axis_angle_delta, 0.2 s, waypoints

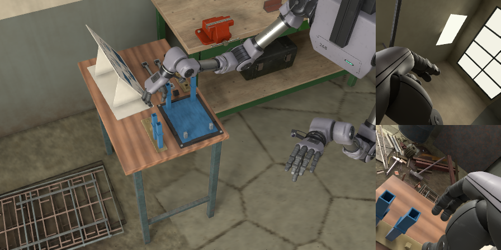R 621 -451 213, 0 0 -100, 97 -26 0, 41, tips 15 19 124, 23 75 125, 5 75 125, -11 40 66, -27 38 59. L 627 257 480, 83 35 -43, -44 -4 -90, 96, tips 15 12 123, 26 -105 124, 5 -106 125, -16 -106 122, -40 -102 103. Base. Camera 1343 612 1569, -42 -49 -76, -77 64 1

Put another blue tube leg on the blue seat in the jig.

right position: 2.7 1.9 -0.2; rotation: -0.88 -0.45 -0.17 0.3; gripper: 4.1; thumb: 0.0 0.0 0.0; index: 0.0 0.0 0.0; middle: 0.0 0.0 0.0; ring: 0.0 0.0 -0.1; little: 0.0 0.0 0.0
left position: 0.0 0.0 -0.1; rotation: -0.45 0.42 -0.79 0.1
base: 0.0 0.0 0.0
